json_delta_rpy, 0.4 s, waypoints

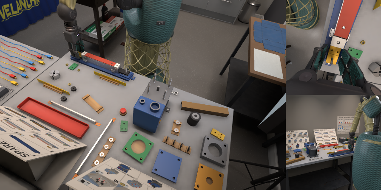R 374 -539 51, 0 0 -100, 82 -57 0, 44. Base. Camera 1212 -364 668, -60 18 -78, 19 98 8

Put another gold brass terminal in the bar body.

{"arm": {"position": {"x": 1.3, "y": 1.3, "z": 15.3}, "rotation": {"roll": -0.1, "pitch": -0.1, "yaw": 0.0}}, "base": {"forward": -0.2, "left": 0.0, "turn_left": 0.0}}
